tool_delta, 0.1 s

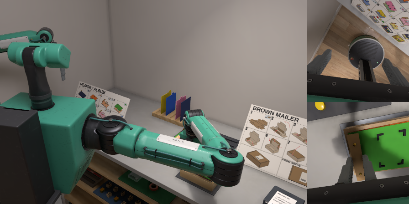R 176 799 1039, 0 100 0, 79 0 -61, 21. L -514 499 1300, 0 100 0, 98 0 -22, 110. Base. Camera 893, 0 44 90, 100 0 0

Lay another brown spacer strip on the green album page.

R500500500500500500491 L500500500500500500500 B500500500
